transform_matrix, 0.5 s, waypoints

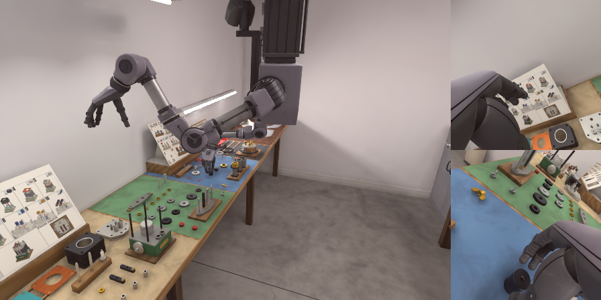R 382 -344 854, 0 1 -100, 25 97 1, 40, tips 15 20 124, 23 75 125, 5 75 125, -11 40 66, -27 37 60. L 593 425 1370, 0 0 -100, -100 0 0, 96, tips 15 12 123, 26 -105 124, 5 -106 125, -16 -106 122, -40 -102 103. Base. Camera 76 1305 1618, 12 -93 -35, -99 -13 0
right matrix: -0.967 0.254 0.001 0.382 0.254 0.967 0.007 -0.344 0.001 0.007 -1.000 0.854; gripper: 0.040; thumb: 0.015 0.020 0.124; index: 0.023 0.075 0.125; middle: 0.005 0.075 0.125; ring: -0.011 0.040 0.066; little: -0.027 0.037 0.060
left matrix: 0.000 -1.000 0.001 0.593 -1.000 0.000 0.000 0.425 0.000 -0.001 -1.000 1.370; gripper: 0.096; thumb: 0.015 0.012 0.123; index: 0.026 -0.105 0.124; middle: 0.005 -0.106 0.125; ring: -0.016 -0.106 0.122; little: -0.040 -0.102 0.103
base: 0.000 0.000 0.000

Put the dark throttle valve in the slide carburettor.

right matrix: -0.967 0.254 0.001 0.382 0.254 0.967 0.006 -0.344 0.001 0.006 -1.000 0.853; gripper: 0.031; thumb: 0.015 0.025 0.124; index: 0.023 0.071 0.125; middle: 0.005 0.071 0.125
left matrix: 0.000 -1.000 0.000 0.593 -1.000 0.000 0.000 0.424 0.000 0.000 -1.000 1.369
